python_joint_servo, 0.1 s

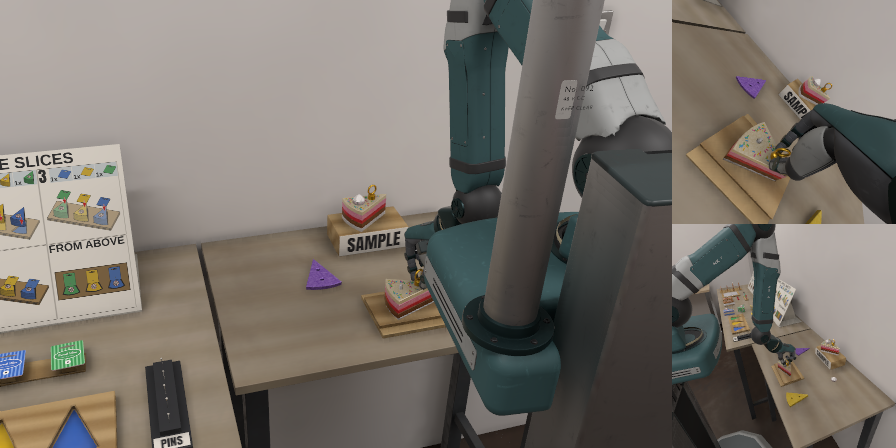R joints -15 52 141 -50 0, 405 108 72, 0 0 -100, 97 26 0, 3, tips 14 33 125, 17 58 125, 6 44 73. Torso joints 770. Base. Camera -562 445 785, 84 -16 -51, -17 -98 2
arm.servo_j([-0.262, 0.904, 2.461, -0.871, 0.005])
arm.gripper.move(0.003)
arm.move_thumb(0.014, 0.033, 0.125)
arm.move_index(0.017, 0.058, 0.125)
arm.move_middle(0.006, 0.044, 0.073)
torso.move(0.770)
base.move(0.000, 0.000, 0.000)

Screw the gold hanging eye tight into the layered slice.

arm.gripper.move(0.000)
arm.move_thumb(0.017, 0.031, 0.125)
arm.move_index(0.016, 0.060, 0.125)
arm.move_middle(0.006, 0.044, 0.072)
